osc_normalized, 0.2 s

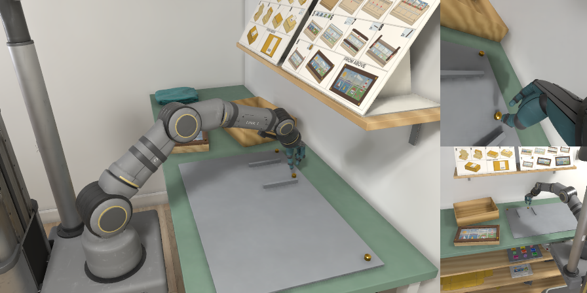R 638 221 57, 0 0 -100, 87 49 0, 10, tips 12 23 105, 13 56 105, 5 37 62. Base. Camera 183 -681 631, 20 87 -45, 97 -24 -3

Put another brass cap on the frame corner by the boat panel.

[-0.003, -0.013, -0.049, 0.000, 0.000, 0.000, 0.67, 0.001, -0.010, -0.001, 0.001, 0.006, 0.000, 0.000, 0.000, 0.000, 0.000, 0.000, 0.000]
